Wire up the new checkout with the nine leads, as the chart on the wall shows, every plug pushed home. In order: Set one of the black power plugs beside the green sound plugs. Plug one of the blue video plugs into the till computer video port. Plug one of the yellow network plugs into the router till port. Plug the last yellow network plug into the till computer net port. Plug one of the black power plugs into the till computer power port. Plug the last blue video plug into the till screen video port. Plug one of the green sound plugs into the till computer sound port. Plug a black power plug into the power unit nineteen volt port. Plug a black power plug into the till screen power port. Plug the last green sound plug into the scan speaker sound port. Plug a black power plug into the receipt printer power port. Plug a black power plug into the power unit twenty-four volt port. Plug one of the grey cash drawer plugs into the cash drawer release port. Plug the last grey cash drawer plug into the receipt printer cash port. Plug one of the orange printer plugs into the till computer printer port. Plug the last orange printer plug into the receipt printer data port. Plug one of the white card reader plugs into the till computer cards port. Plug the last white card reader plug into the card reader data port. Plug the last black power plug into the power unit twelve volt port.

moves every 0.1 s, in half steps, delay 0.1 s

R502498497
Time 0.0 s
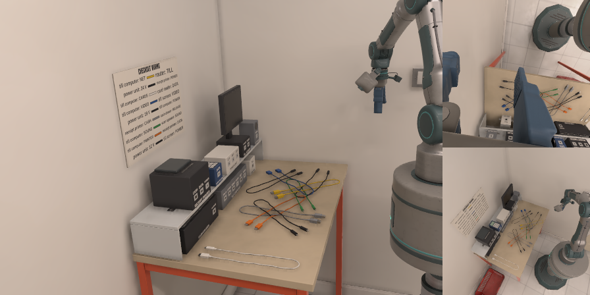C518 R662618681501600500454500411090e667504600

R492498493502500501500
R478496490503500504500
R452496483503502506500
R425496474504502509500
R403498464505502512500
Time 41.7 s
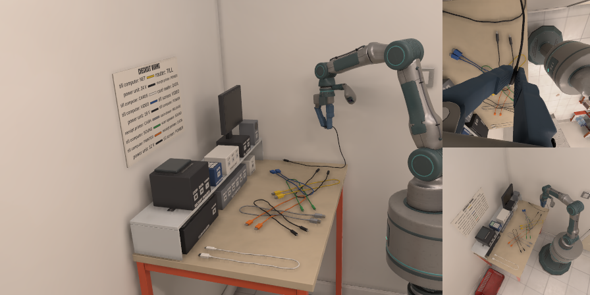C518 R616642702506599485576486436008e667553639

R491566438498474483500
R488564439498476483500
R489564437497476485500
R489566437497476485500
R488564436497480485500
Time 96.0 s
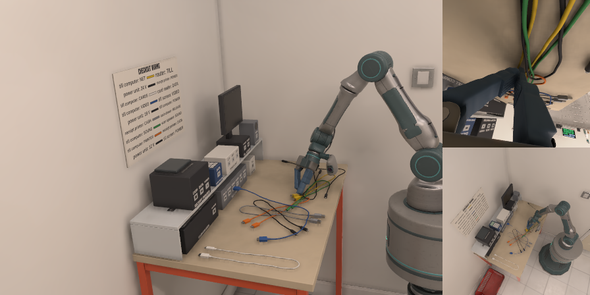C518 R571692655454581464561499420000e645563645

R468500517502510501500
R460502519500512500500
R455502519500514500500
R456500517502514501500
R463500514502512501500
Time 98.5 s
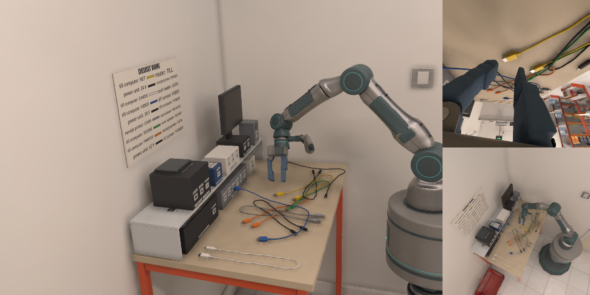C518 R555680661500587451596486475035e625578649

R497490501510432490500
R495490502512434491500
R494490503514434492500
R495500504513440493500
R495510504511448497500
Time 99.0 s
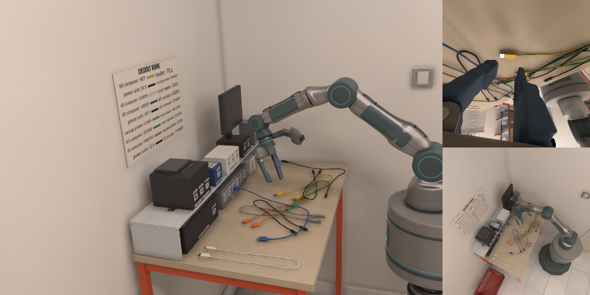C518 R553677662533590471592477532035e613587644

R498516503508464498500
R499518502505478498500
hold
R502502501
hold
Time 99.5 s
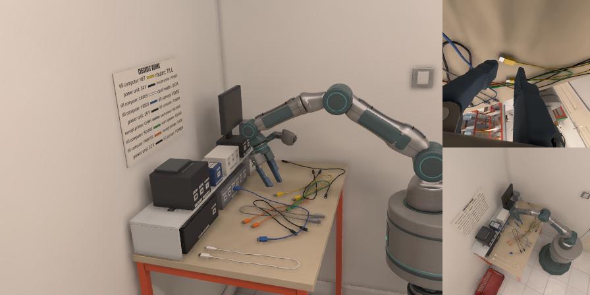C518 R552681663540590484582473551035e610590641

hold
R504498497500508500500
R504496497500518500500
R505494496500534500500
R504492493499550502500
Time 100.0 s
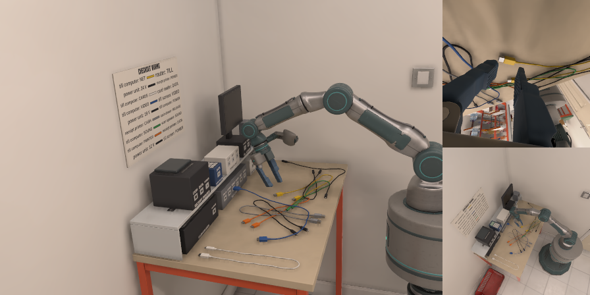C518 R553681662538590479587473540035e611589642

R506492494499560502500
R507490492500566500500
R504490493500568500500
R502490492500568500500
R504490493499566502500
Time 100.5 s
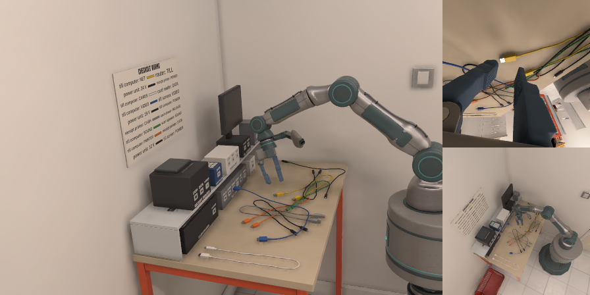C518 R553680660520591463595473484035e619582646

R504490493499566502500
R503490495499566502500
R503492495500566500500
R503490495500568500500
R503490495499566502500
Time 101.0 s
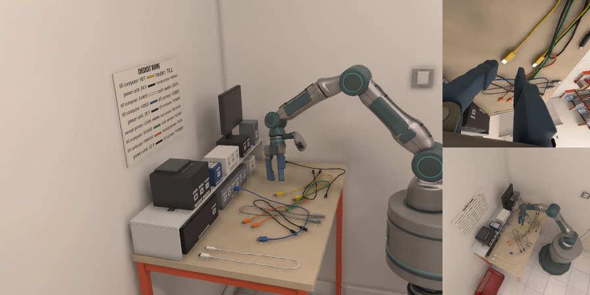C518 R554678659494591459569474432035e630572645

R504500497499560502500
R504510497500550500500
R501518498500534500500
R501518498500520500500
R503512499
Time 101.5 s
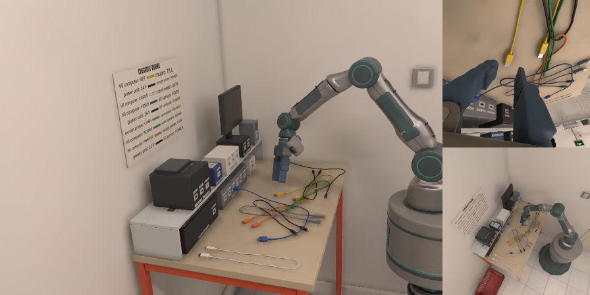C518 R554682658478591464537474411035e635567642

R503502499501502503500
hold
R503496499500500500500
hold
hold
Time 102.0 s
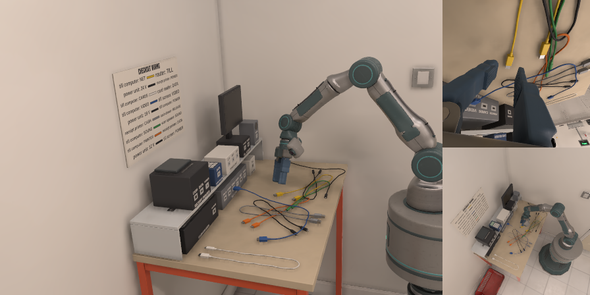C518 R554682658478591464537474411035e636567642

R501506498500500500484
R501518498
R502532497
R502542497
R502540497500502500500
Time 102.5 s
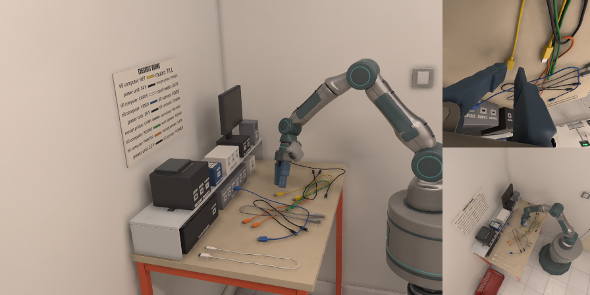C518 R554688658478591464537474411019e633569644

R502532497
R501522498
R503516499
R503510499
R501506498
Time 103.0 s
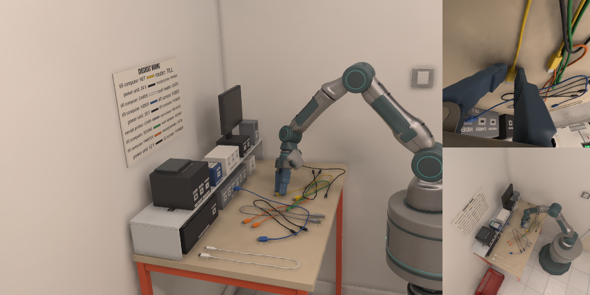C518 R554694658477591465536474410019e630572645

hold
R501504498500500500500
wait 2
R501504498500500500491
R501504498500500500491
R501504498500500500491
R501504498500500500486
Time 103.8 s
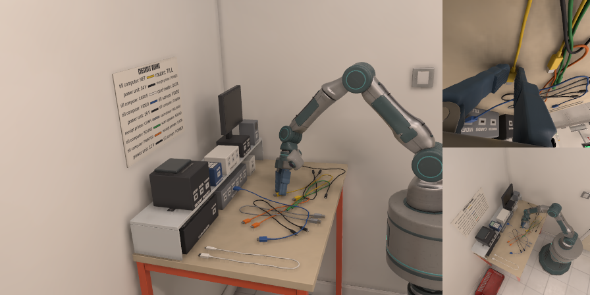C518 R554694658478591465536474410013e630572645

hold
hold
hold
hold
hold
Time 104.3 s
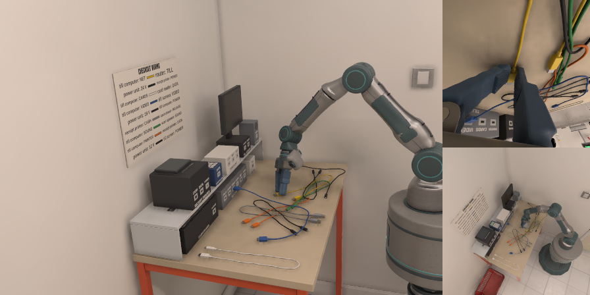C518 R554694658478591465536474410013e630572645

hold
R501496498
R503486499
R501468510499504502500
R500454525500510500500
R493456553500518500500
R490466577498526499500
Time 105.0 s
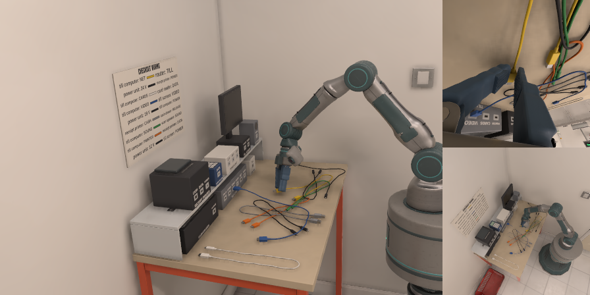C518 R554688661476591466531474409013e634570646

R486478600497534501500
R486482611497538501500
R487484618499542502500
R487484618500542500500
R485484618500542500500
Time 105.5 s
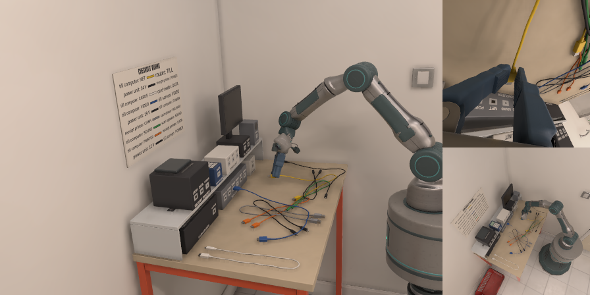C518 R550682692465590474497471404013e635574657

R484486615500540500500
R484492608501538503500
R483496596501534503500
R483508573501524503500
R482518549502514501500
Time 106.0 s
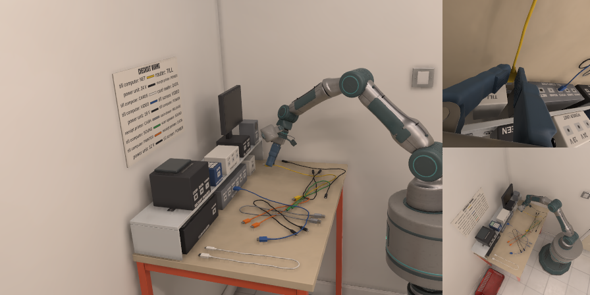C518 R546681717459590484469469410013e633583667

R485518524
R491512509502502501500
hold
hold
R499496497
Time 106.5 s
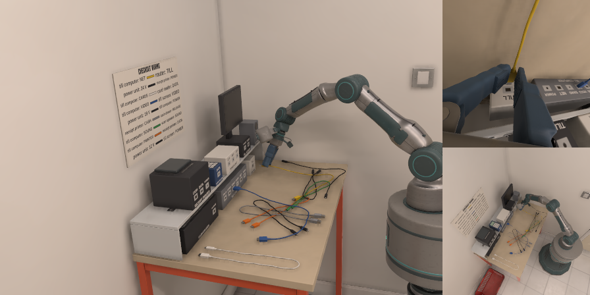C518 R543685723457589486465470411013e632587670

hold
hold
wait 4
R500496496
hold
hold
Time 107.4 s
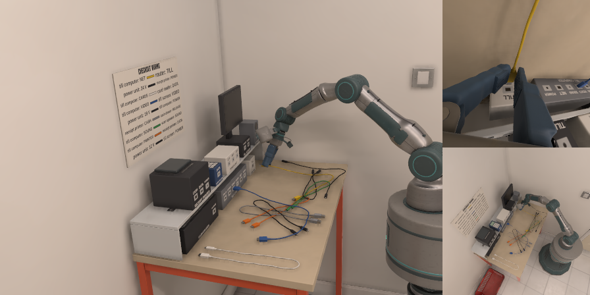C518 R543685722457589486465470411013e631587669

hold
R497498498
R490498501
R480498503501498503500
R473498503
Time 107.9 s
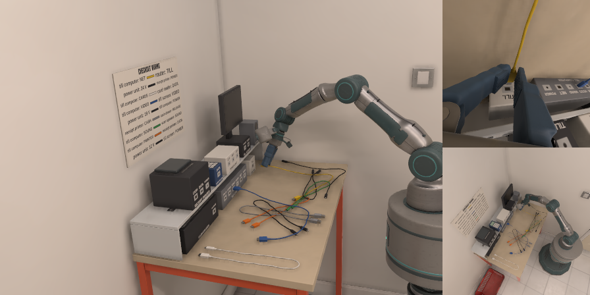C518 R541685723457589486466470411013e630589670

R473498503501498503500
R478498502
R487500499
R491500500
R494500499
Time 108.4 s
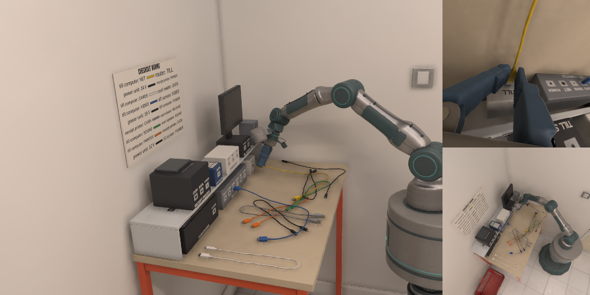C518 R536685724456589486467470411013e627592671

R494500499
hold
R497496498
hold
hold
